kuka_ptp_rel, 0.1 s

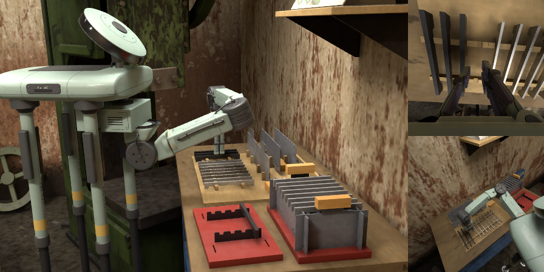R joints -5 110 -82 111 -68 90 95, 417 396 78, 0 -1 -100, 39 -92 0, 24. Torso joints 612. Base. Camera 775 -1408 630, -22 94 -26, 98 22 -3

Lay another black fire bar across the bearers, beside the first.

PTP_REL {A1 -1.34, A2 0.13, A3 -0.70, A4 -1.19, A5 0.00, A6 -0.23, A7 1.30}
